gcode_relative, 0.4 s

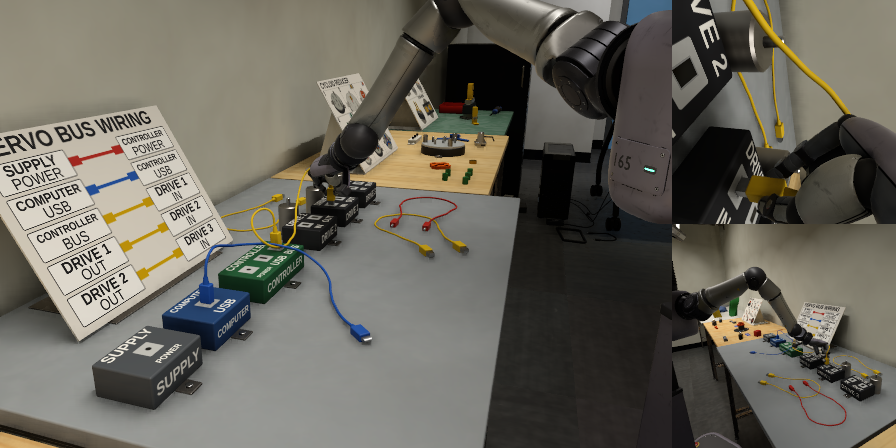R 354 -632 892, -29 -53 -80, 78 -61 12, 3, tips 8 28 104, 14 49 106, 5 38 52, -8 36 47. Base. Camera 560 538 1209, -18 -93 -31, -98 19 0

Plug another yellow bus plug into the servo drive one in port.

G91 G1 X-3.1 Y1.2 Z-9.8 A-1.5 B-1.5 C-2.5 S0.0
M100 (thumb) 0.0 1.1 -1.0
M100 (index) -0.3 -2.3 -1.2
